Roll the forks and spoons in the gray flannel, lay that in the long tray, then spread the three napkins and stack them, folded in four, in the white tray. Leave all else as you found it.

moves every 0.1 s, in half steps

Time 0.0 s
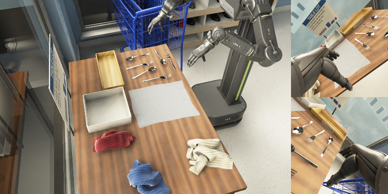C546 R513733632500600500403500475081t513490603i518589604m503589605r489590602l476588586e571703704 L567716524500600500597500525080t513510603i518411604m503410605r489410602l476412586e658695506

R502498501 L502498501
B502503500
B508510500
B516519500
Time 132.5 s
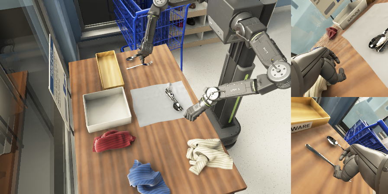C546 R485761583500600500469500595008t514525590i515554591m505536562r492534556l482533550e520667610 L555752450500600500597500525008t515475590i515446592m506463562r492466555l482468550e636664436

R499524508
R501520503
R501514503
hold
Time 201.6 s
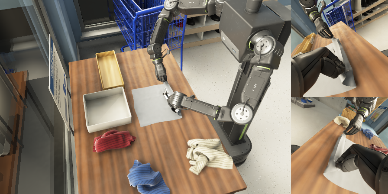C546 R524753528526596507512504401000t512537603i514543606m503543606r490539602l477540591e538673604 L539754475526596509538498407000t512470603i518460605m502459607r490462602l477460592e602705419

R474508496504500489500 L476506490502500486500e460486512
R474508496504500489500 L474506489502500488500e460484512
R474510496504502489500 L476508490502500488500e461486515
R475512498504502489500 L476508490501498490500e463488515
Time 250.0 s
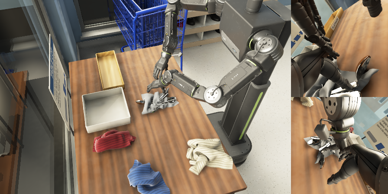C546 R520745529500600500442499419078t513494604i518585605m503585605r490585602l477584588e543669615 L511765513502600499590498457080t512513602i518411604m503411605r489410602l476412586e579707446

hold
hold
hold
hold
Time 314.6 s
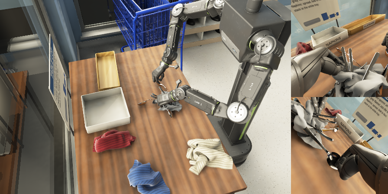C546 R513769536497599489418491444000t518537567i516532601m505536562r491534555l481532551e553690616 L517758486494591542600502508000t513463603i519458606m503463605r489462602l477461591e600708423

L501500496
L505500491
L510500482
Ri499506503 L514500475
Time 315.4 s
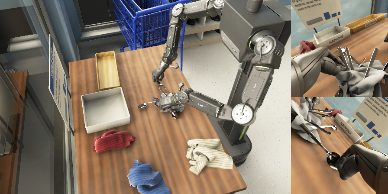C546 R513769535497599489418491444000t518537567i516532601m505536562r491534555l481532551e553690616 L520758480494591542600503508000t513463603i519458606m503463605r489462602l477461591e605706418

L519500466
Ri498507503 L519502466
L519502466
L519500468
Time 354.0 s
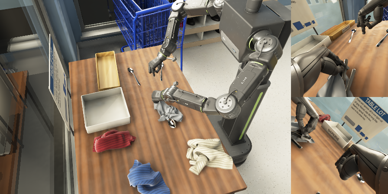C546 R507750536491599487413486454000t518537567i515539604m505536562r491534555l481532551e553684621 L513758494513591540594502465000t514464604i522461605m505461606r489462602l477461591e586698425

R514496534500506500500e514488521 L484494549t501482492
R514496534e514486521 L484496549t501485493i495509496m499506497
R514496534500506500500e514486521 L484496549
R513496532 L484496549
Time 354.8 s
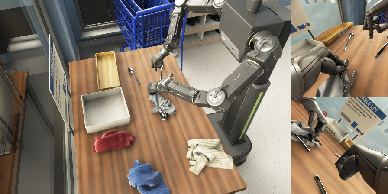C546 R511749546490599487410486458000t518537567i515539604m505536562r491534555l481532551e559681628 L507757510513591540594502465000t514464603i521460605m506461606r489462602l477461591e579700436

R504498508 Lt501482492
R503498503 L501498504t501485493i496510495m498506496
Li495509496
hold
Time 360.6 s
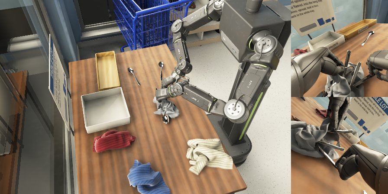C546 R524766511488599490404486475000t518537567i515539604m505536562r491534555l481532551e551706595 L515749489499591542600502499000t513465604i519460605m503462605r489462602l477461591e595701419

R502520501
R502520501
R502518501
R504518501
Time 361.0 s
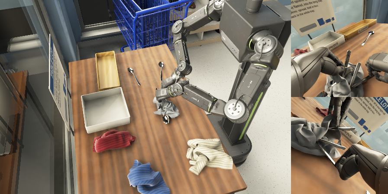C546 R524768511488599489404485475000t518537567i515539604m505536562r491534555l481532551e552707595 L516749489499591542600502499000t513465604i519460605m503462605r489462602l477461591e595701419

R502520501
Ri500502501
hold
R504520501
Ri499504501
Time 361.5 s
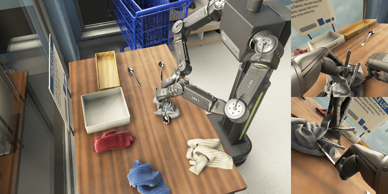C546 R524768511487599489404485475000t518537567i515538604m505536562r491534555l481532551e552707595 L516749489499591542600502499000t513465604i519460605m503462605r489462602l477461591e595701420

hold
hold
Ri499505502
Ri499506502
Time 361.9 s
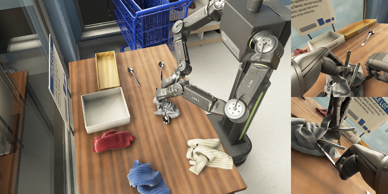C546 R524768511487599489404485475000t518537567i515538604m505536562r491534555l481532551e552707595 L516749489498591542600502499000t513465604i519460605m503462605r489462602l477461591e595701419

Ri499505502
L502500494
L502500488
L503502478
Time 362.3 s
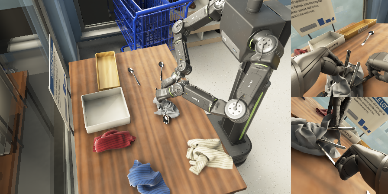C546 R524768511487599489404485475000t518537567i515538604m505536562r491534555l481532551e552707595 L516749488498591542600502499000t513465604i519460605m503462605r489462602l477461591e595701419

Ri499506502 L505502466
L507502458
Ri499507502 L509502454t502481492i497512495
L507502454t503477489i497514493m501507496
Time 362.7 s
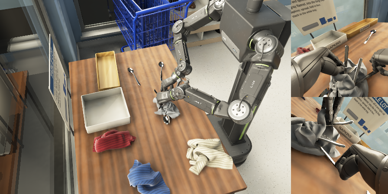C546 R524768511487599489404485475000t518537567i515539604m505536562r491534555l481532551e552707595 L517750482498591542600502499000t513465604i519460605m503462605r489462602l477461591e598699416

Ri499507502 L507504454t503474486i497516492m501508495
Ri499507502 L507502454t504471483i496518490m501509494
L507504452t505468480i497521488m502510493
Ri499508502 L507502452t505467478i497522487
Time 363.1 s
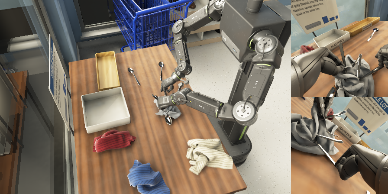C546 R524768511487599489404485475000t518537567i515539604m505536562r491534555l481532551e552707595 L518750475498591542600502499000t513464603i518459605m504462605r489462602l477461591e601696412

L509504453m501511493e516478478
L507502460
Ri499507502 L504500468
L502498480
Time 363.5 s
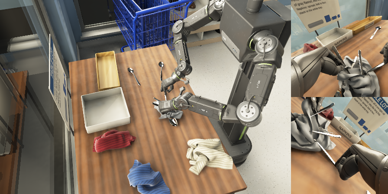C546 R524768511487599489404485475000t518537567i515539604m505536562r491534555l481532551e552707595 L519751468498591542600502499000t513464603i518459605m504462605r489462602l477461591e604694409

hold
Ri499508502 L500496494
hold
hold
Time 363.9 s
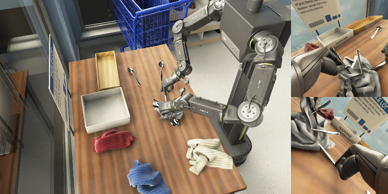C546 R524768511487599489404485475000t518537567i515539604m505536562r491534555l481532551e552707595 L519751467498591542600502499000t513464603i518459605m504462605r489462602l477461591e604693409

hold
L500498494
Ri498508502 L502500488
L502500480
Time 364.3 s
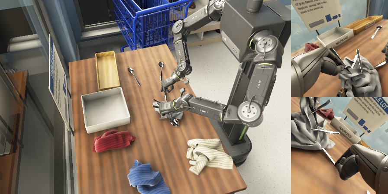C546 R524768511487599489404485475000t518537567i515539604m505536562r491534555l481532551e552707595 L519751466499591542600502499000t513464603i518459605m504462605r489462602l477461591e604693408

L502502473500500500500
Ri498509502 L502502467
L504502463
L504502461
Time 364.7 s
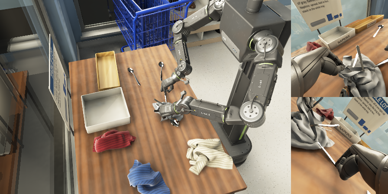C546 R524768511487599489404485475000t518537567i515539604m505536562r491534555l481532551e552707595 L520752461498591542600502499000t513464603i518459605m504462605r489462602l477461591e606691407

L504504463
Ri498509502 L503504465
L502504467
Ri498509502 L503504465
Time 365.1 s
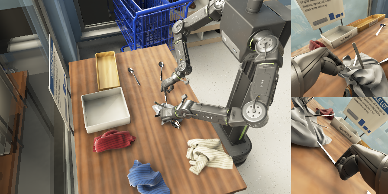C546 R524768511487599489404485475000t518537567i515540604m505536562r491534555l481532551e552707595 L521753456498591542600502499000t513463603i518459605m504462605r489462602l477461591e608690405

L505504466
L502504473
Ri498510502 L502502480
Ri498510502
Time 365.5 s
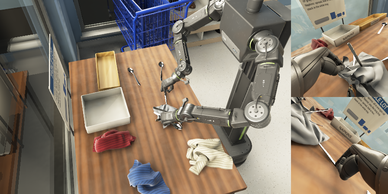C546 R524768511487599489404485475000t518537567i515540604m505536562r491534555l481532551e552707595 L521753451498591542600502499000t513463603i518459605m504462605r489462602l477461591e609688404

Ri498510502
Ri498511502
Ri498511502
Ri498512502 L499500497
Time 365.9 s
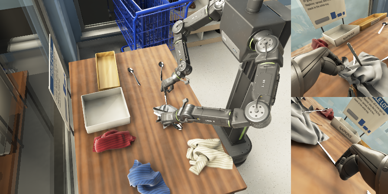C546 R524768511487599489404485475000t518537567i514540604m505536562r491534555l481532551e552707595 L521753450498591542600502499000t513463603i518459605m504462605r489462602l477461591e609688404

Ri498512502
Ri498513502
Ri498513502 L499498496
Ri498513502 L501498492
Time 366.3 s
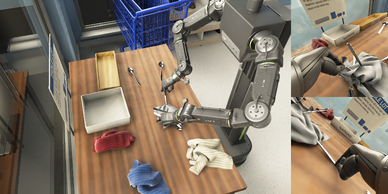C546 R524768511487599489404485475000t518537567i514541605m505536562r491534555l481532551e552707595 L521754450498591542600502499000t513463603i518459605m504462605r489462602l477461591e609688404

Ri498513502 L501500485
Ri498513502 L501500477
Ri498513502 L504500470
Ri498513502 L504502470
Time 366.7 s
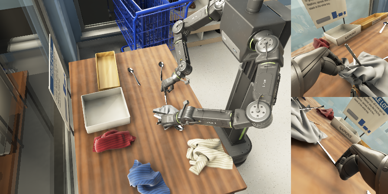C546 R524768511487599489404485475000t518537567i514541605m505536562r491534555l481532551e552707595 L522754447498591542600502499000t513463603i518459605m504462605r489462602l477461591e610687403

Ri498513502 L504502470e504486493
Ri498513502 L504502468
L504502468
Ri498513502 L502500467
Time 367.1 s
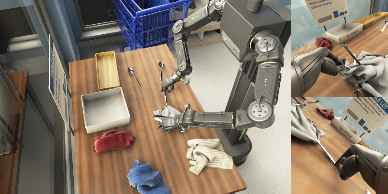C546 R524768511487599489404485475000t518537567i514541605m505536562r491534555l481532551e552707595 L522754442498591542600502499000t513463603i518459605m504462605r489462602l477461591e611685402

Ri498513502 L502500469
L504500470
L503502472
L502500475
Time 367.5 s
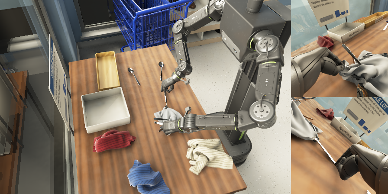C546 R524768511487598489404485475000t518537567i514542605m505536562r491534555l481532551e552707595 L523754437498591542600502499000t513463603i518459605m504462605r489462602l477461591e612685402

L500500481
Ri498512502
Ri498512502
Ri498512502 L501500498
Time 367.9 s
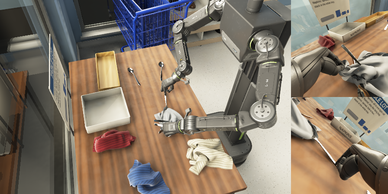C546 R524768511487598489404485475000t518537567i514542605m505536562r491534555l481532551e552707595 L523754435498591542600502499000t513463603i518459605m504462605r489462602l477461591e613685402

Ri498512502
Ri498512502
Ri498512502
Ri498512502
Ri498512502
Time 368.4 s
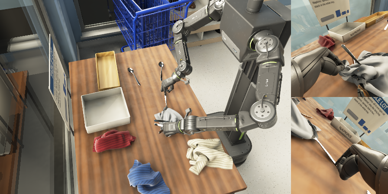C546 R524768511487598489404485475000t518537567i514542605m505536562r491534555l481532551e552707595 L523754435498591542600502499000t513463603i518459605m504462605r489462602l477461591e613685402

Ri498512502
Ri498512502
Ri498512502
Ri498512502
Ri498512502
Ri498512502
Ri498512502
Ri498512502
Ri498512502
Ri498512502
Ri498512502
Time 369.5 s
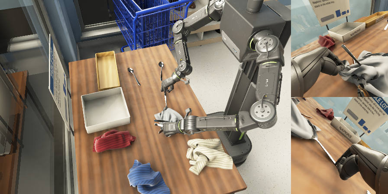C546 R524768511487598489404485475000t518537567i514542605m505536562r491534555l481532551e552707595 L523754435498591542600502499000t513463603i518459605m504462605r489462602l477461591e613685402

Ri498512502
Ri498512502
Ri498512502
Ri498512502
Ri498512502
Ri498512502
Ri498512502
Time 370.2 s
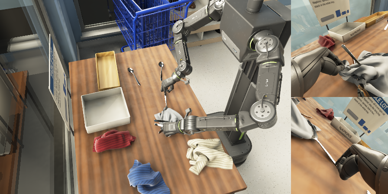C546 R524768511487598489404485475000t518537567i514542605m505536562r491534555l481532551e552707595 L523754435498591542600502499000t513463603i518459605m504462605r489462602l477461591e613685402

Ri498512502
Ri498512502
Ri498512502
Ri498512502
Ri498512502
Ri498512502
Ri498512502
Ri498512502
Ri498512502
Ri498512502
Ri498512502
Ri498512502
Ri498512502
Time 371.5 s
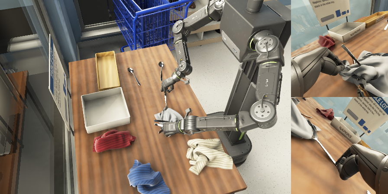C546 R524768511487598489404485475000t518537567i514542605m505536562r491534555l481532551e552707595 L523754435498591542600502499000t513463603i518459605m504462605r489462602l477461591e613685402

Ri498512502
Ri498512502 L497500495
Ri498512502 L497500489
Ri498512502 L497498482
Ri498512502 L497498476
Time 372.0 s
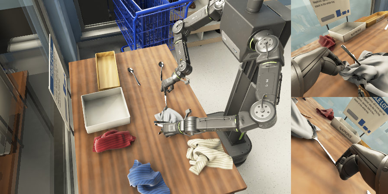C546 R524768511487599489404485475000t518537567i514544606m505536562r491534555l481532551e552707595 L523754434498591542600502499000t513463603i518459605m504462605r489462602l477461591e613685402

Ri498512502 L497496472
Ri499509501 L497498470t505468479
Ri499510501 L497498472
Ri499509501 L497498472
